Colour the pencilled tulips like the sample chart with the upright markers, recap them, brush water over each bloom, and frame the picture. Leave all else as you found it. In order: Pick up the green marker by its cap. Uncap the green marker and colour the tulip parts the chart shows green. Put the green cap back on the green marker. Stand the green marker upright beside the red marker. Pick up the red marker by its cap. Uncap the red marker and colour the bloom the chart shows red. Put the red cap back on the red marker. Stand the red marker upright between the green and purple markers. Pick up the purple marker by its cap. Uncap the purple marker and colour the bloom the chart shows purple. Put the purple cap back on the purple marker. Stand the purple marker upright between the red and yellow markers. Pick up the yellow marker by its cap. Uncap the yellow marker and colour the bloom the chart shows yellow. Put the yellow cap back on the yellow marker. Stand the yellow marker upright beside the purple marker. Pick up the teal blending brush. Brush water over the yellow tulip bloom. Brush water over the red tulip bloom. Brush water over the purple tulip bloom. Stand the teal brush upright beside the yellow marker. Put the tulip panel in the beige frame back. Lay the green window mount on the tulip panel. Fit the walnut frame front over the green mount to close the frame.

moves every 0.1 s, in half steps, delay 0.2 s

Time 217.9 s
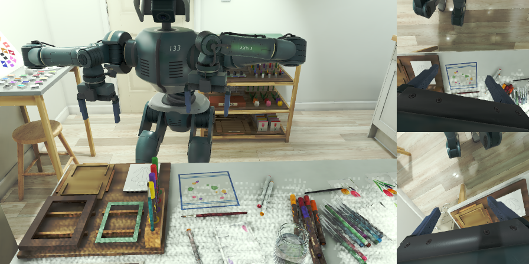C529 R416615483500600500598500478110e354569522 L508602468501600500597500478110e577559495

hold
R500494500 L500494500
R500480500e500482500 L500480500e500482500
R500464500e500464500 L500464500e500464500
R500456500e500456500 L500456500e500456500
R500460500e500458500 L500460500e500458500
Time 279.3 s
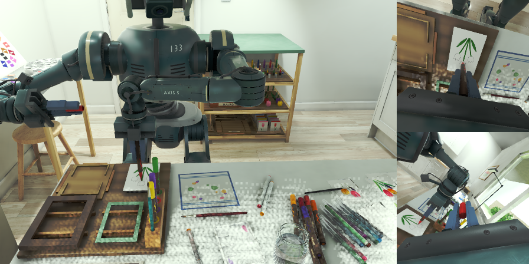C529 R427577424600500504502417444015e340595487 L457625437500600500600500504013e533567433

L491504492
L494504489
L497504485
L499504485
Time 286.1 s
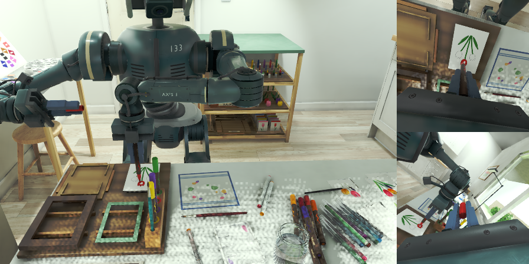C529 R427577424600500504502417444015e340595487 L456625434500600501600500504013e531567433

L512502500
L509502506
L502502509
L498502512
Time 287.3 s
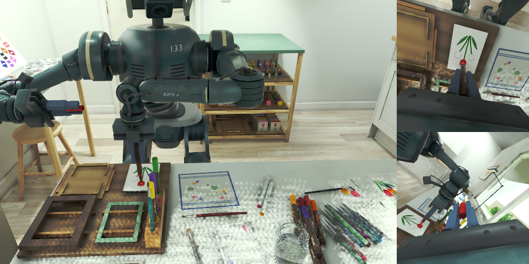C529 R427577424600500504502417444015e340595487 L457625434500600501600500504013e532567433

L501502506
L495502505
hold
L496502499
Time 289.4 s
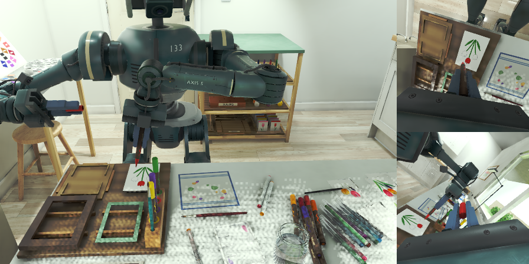C529 R427577424600500504502417444015e340595487 L460610433473596506596526513013e549567437

L519456487514484552500
R504502501 L521454488514484554500
R510500500 L521452488514484552500
R530500502 L521452488514484552500
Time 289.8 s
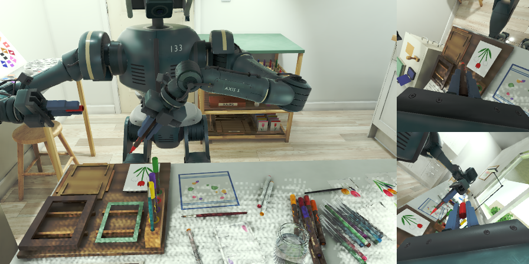C529 R427577424600500504502417444015e340595487 L463601431438578510577558528013e567577447

R553500502 L521452488514484552500
R573500502 L523452486514484554500
R581498502 L525450487514486554500
R565498503 L525452487514486552500
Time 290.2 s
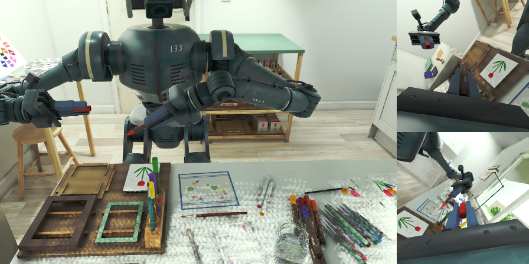C529 R433577424600500504502417444015e342597484 L468590428412547507545578543013e579587459

R540500502 L523456486513486547500
L516468491509490535500
R504500499 L511480494506494522500
L505488497502498511500
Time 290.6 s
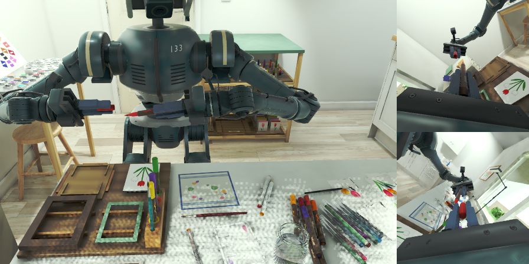C529 R447577424600499504502417444015e347601477 L473580425401511499509584554013e584597470

hold
L498500500500500500500
hold
hold
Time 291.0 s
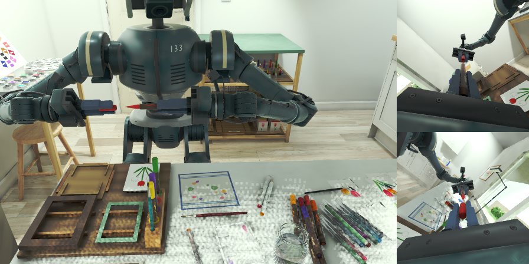C529 R448577424600499504502417444015e347601476 L475577424400501497499583556013e583601473

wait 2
R506500501
R514500501
R522498500
R528498502500500502500
R532498502
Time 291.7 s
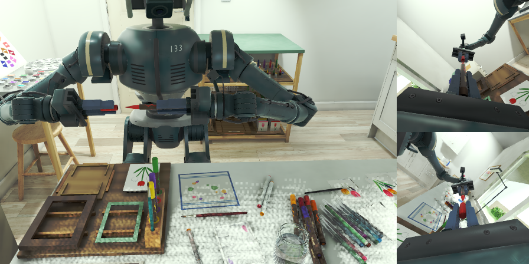C529 R449577424600499504502417444015e348602475 L475577425400501497499583556013e583601473

R533500500
R533500500e512498480
R532500502
R530500502
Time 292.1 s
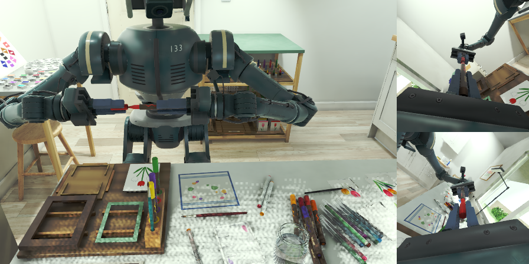C529 R455576425600500504502417444015e350603471 L475577425400501497499583556013e583601473

R528500502
R526500501
R524500503
R524500503
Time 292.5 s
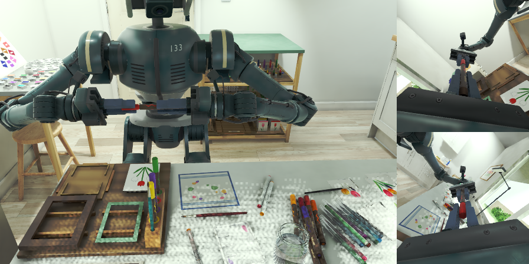C529 R462576425600500504502417444015e353603467 L475577424400501497499583556013e583601473

R522500502502498500500
R520500504 L487502504
hold
hold
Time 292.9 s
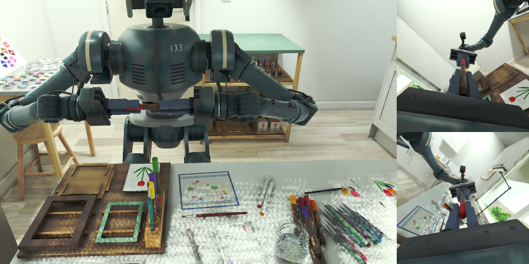C529 R464576424600500504502417444015e354603466 L477577424400501496499582557013e584600474

R515500505
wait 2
R503500505
R491500504
R485500501
R487500502
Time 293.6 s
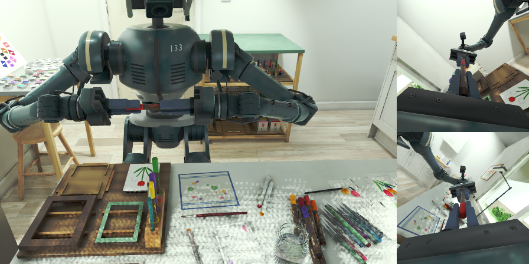C529 R464576425600500504503418443015e354603466 L477577424400501496499582557013e584601474

R492500500
hold
hold
L502500498500500500521
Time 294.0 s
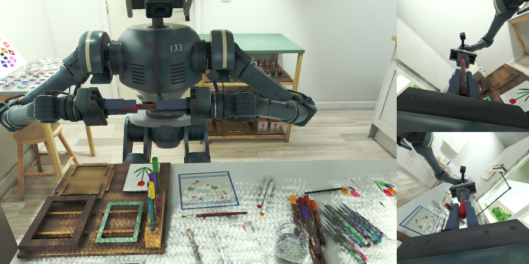C529 R462576425600500504502418443015e353603467 L474577425400501497499582557013e583601473

hold
R496500499
L502500500
hold
hold
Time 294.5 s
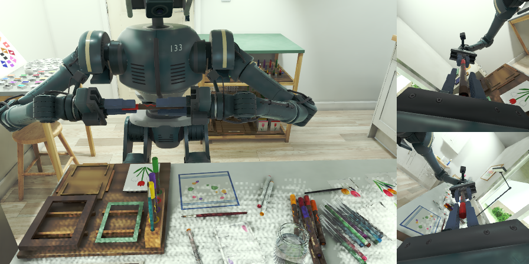C529 R461576425600500504503418443015e353603467 L475577424400501497499582557034e583601473

L504500501
L514500501
L532500502
L553500502e528488534
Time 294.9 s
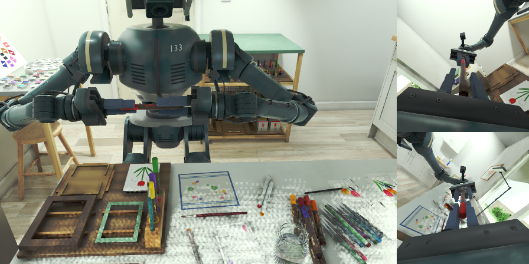C529 R461576425600500504503418443015e353603468 L475577425400501497499582557034e584601473

R501502496497500505500 L567500501
R502504488491498515500 L571498502
R506508481482494527500 L558498504
R507514473476492538500 L540500502
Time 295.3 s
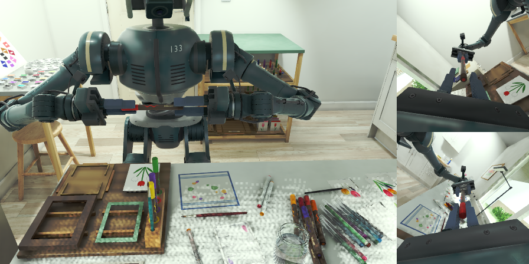C529 R461577424600503504505417445015e353603467 L487577425400501496499582557034e589599480

R507516465472492545500 L522500500
R507516463472490549500 L508500500e497506504
R505518464472490549500
R505520464472490549500
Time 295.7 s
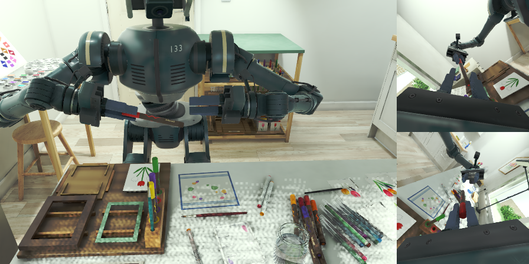C529 R463580418594532507532414461015e356594457 L495577425400501496499582557034e592597486

R504526468472488549500
R503534474474484550500
R502542480478482551500
R502548482480480551500
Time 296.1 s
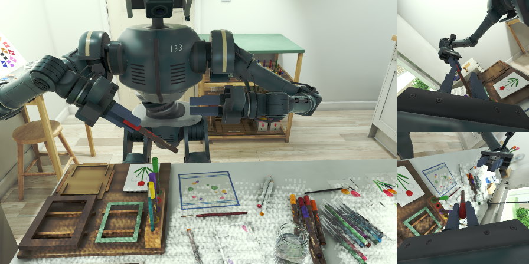C529 R463585410575566504565426482015e364582445 L495577425400501497499582557034e591598486

R505550487480478549500
R510552492482476549500
R511552496487476546500
R513550498490480539500
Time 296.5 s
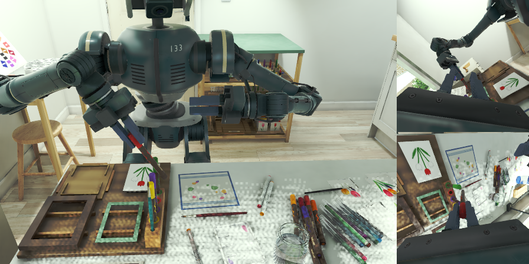C529 R464595407545589502589454504015e375574437 L495577425400501497499582557034e591598486

R510542500493486527500
R506530501495492515500
R502516500
hold
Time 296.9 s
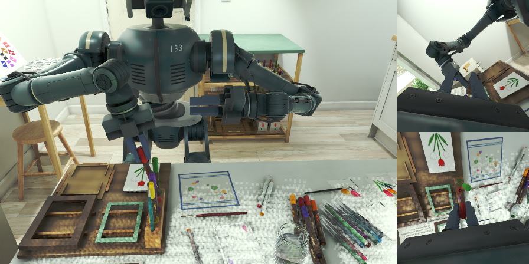C529 R466605406521598501596479518015e387570432 L495577425400501497499582557034e591598486

R500502500
hold
hold
hold
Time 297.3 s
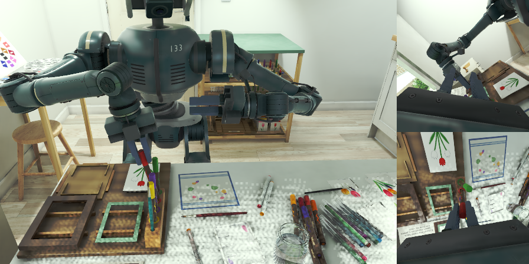C529 R466606406520598500596480519015e388571431 L495577425400501497499582557034e591598486

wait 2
R500506500
R500512500
R498512500502504500500
R498510500502508500500
R494508499502514500500
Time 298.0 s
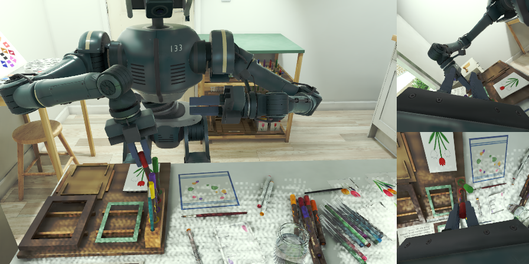C529 R466608406520598501596480519015e388571431 L495577425400501497499582557034e591598486

R490504498504520501500
R500506500505526507500
R514506503505530517500
R522508502504532523500
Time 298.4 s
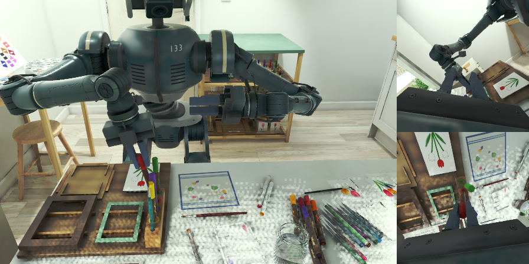C529 R465609406520598500598480506015e387572432 L495577425400501497499582557034e591598486

R522510500502530521500
R514506501500518512500
hold
hold
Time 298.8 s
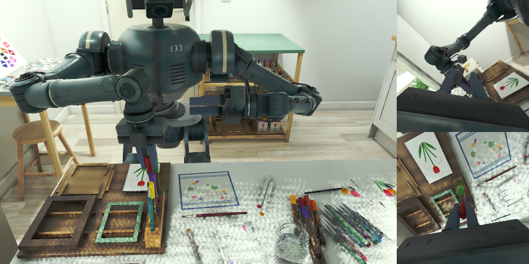C529 R470611406506600500599494484015e396570429 L495577425400501497499582557034e591598486

R500500500
R502502500502502500500
R506510501501514506500
R510518502500526510500
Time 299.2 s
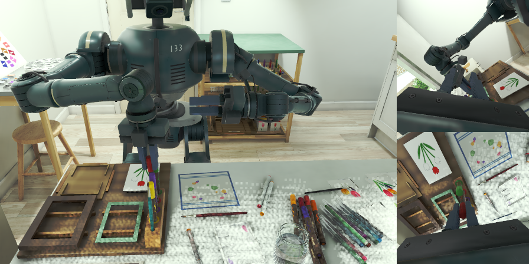C529 R470611406506600499598494483015e397569429 L495577425400501497499582557034e591598486

R510524500500532508500
R506526499501530504500
R502522500500518502500
R500516500
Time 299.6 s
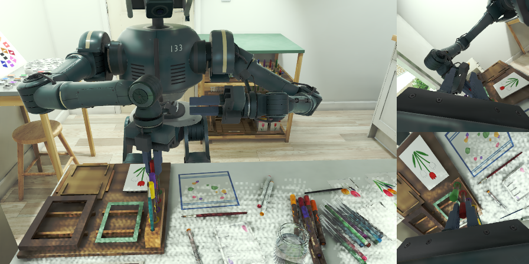C529 R472615406500600500594500465015e401570429 L495577425400501497499582557034e591598486

hold
R500502500500500500519
hold
hold
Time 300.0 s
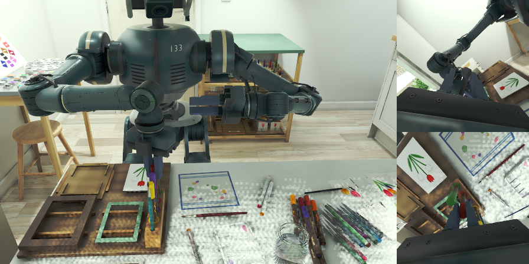C529 R472618406500600499592500460015e401571429 L495577425400501497499582557034e591598486

hold
R500498500
R500490500
R500478500
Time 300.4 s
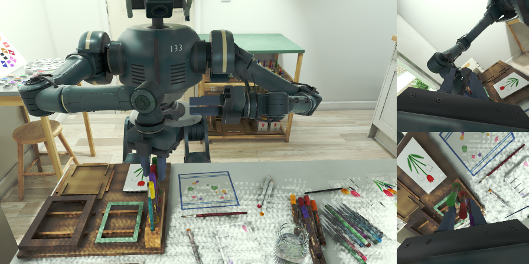C529 R472618407500600499592500460034e401571429 L495577425400501497499582557034e591598486

R501462496
R500450488
R501456474
R502470462502500498500
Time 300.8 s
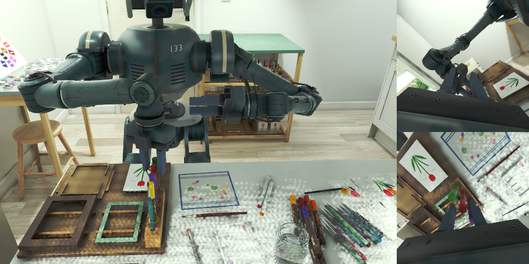C529 R472612406500600499592500460034e402569429 L495577425400501497499582557034e591598486

R501486464
R501496474
R501500486
hold
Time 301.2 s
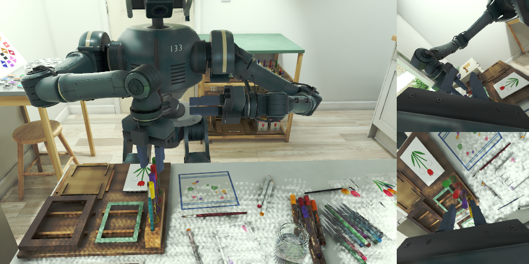C529 R472606399500600501592500460034e405565428 L495577425400501497499582557034e591598486

hold
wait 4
R498506500
R498514498
R500526498
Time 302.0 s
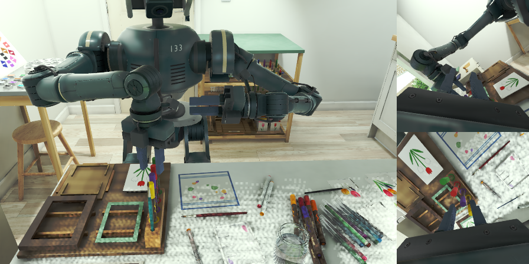C529 R472606398500600500592500460034e406565428 L495577425400501497499582557034e591598486

R500536498
R500540500
R498538500
R500530500
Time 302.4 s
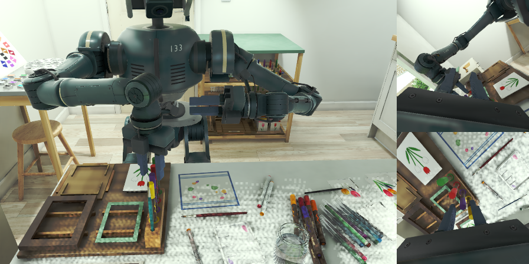C529 R472611397500600500592500460034e405567428 L495577425400501497499582557034e591598486

R500520500
hold
hold
R500500500498500500466
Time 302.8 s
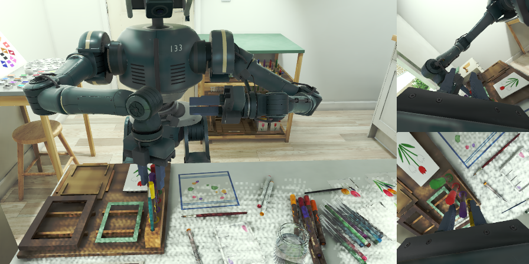C529 R472618397500600500592500460034e405571428 L495577425400501497499582557034e591598486

hold
hold
hold
hold
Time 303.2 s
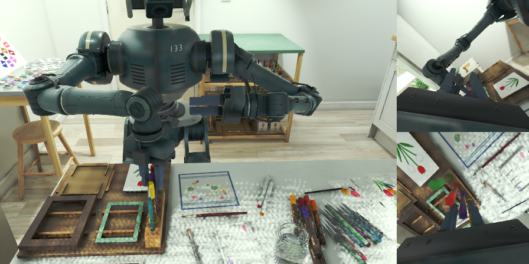C529 R472618397500600500592499460023e404571428 L495577425400501497499582557034e591598486

hold
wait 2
R500488500
R500472500 L498502500
R500448500 L498502502
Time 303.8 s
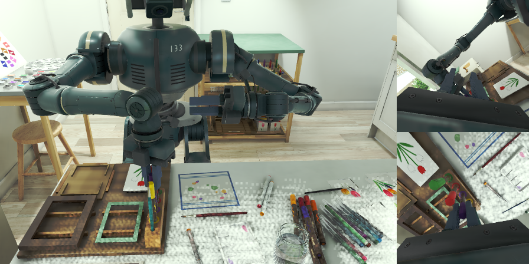C529 R472618397500600500592500460015e404571428 L495577425400501497499582557034e591598486

R500430500
R498422500501500494500 L500502502
R496424501503502484500
R490436500502504470500
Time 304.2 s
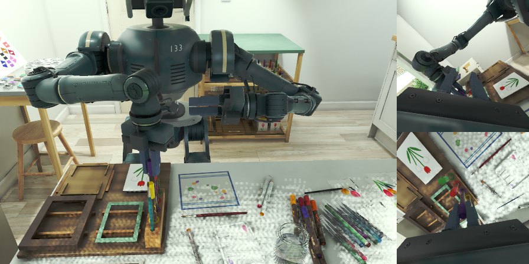C529 R472606397501600499592499460015e405566428 L495577425400501497499582557034e591598486

R487448502503504456500
R487456505504504448500
R485460511507504444500
R486462518507506444500
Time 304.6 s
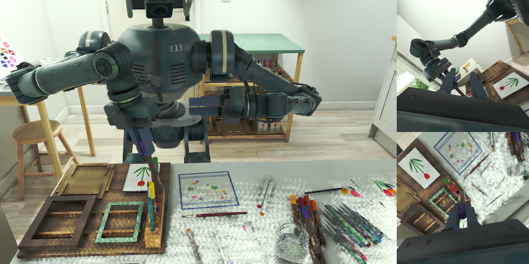C529 R470593398526596501588476458015e395564430 L495578426400501497499582557034e591598486

R487466522505506444500
R490470529506504442500
R489474536508502442500
R489478545509502443500
